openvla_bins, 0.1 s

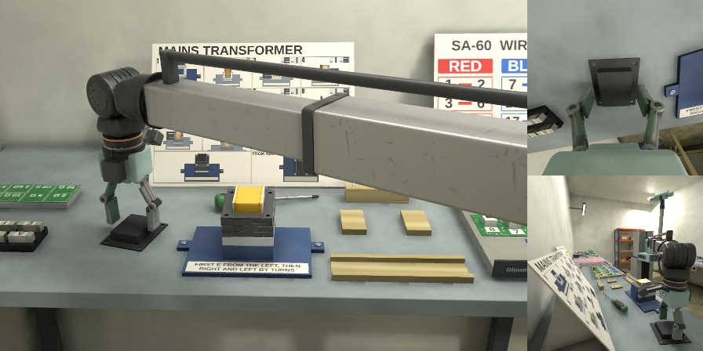R -226 77 992, 2 91 41, 94 12 -31, 68. Base. Camera 505, -2 -91 -41

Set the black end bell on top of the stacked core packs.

128 128 128 128 128 128 179 128 128 128
